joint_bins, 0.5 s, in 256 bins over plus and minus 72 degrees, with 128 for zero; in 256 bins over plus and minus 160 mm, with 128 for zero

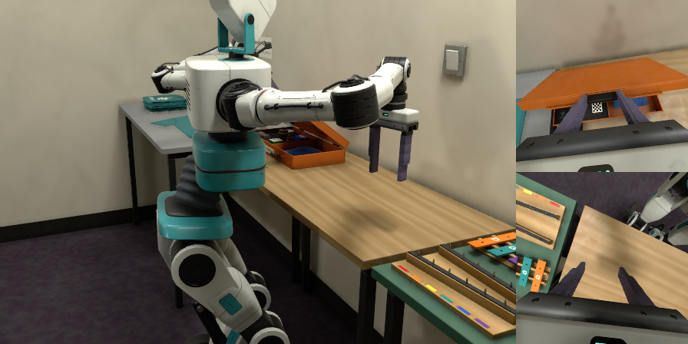R joints 104 57 -92 112 -79 96 28, 416 -258 163, 0 0 -100, -45 89 0, 80. L joints 102 126 -76 129 90 -78 15, 311 535 220, 57 12 -81, 20 -98 0, 70. Torso joints 297. Base. Camera -155 -1478 576, 18 94 -30, 98 -19 -1

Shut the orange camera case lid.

128 128 128 128 128 128 128 159 125 144 106 137 119 139 121 130 126 128 128 128
